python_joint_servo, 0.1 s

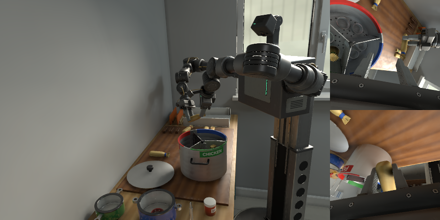R joints 98 62 -108 125 -48 12 28, 421 -240 204, 0 56 -83, -81 -49 -33, 32. L joints 113 23 -103 118 -41 11 -5, 444 -17 336, -1 -58 -81, -32 -77 55, 54. Torso joints 848. Base. Camera 887 1012 709, -23 -92 -31, -96 26 -9
right.servo_j([1.711, 1.078, -1.892, 2.176, -0.842, 0.217, 0.493])
right.gripper.move(0.032)
left.servo_j([1.970, 0.403, -1.789, 2.065, -0.712, 0.196, -0.081])
left.gripper.move(0.054)
torso.move(0.848)
base.move(0.000, 0.000, 0.000)

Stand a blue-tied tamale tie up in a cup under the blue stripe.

right.servo_j([1.701, 1.064, -1.852, 2.134, -0.764, 0.294, 0.882])
right.gripper.move(0.028)
left.servo_j([1.907, 0.323, -1.753, 1.997, -0.649, 0.131, 0.110])
